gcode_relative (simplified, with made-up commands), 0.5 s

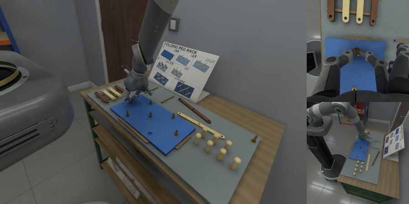R 542 153 68, 11 35 -93, 99 -13 7, 3, tips 0 -15 176, 30 113 166, 0 11 178, -30 113 166. Base. Camera 67 -306 493, 69 46 -56, 59 -80 6

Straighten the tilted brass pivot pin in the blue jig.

G91 G1 X0.4 Y3.0 Z22.6 A-14.0 B1.6 C-4.0 S0.0
M100 (index) 0.0 -11.2 5.7
M100 (ring) 0.0 -10.3 5.8
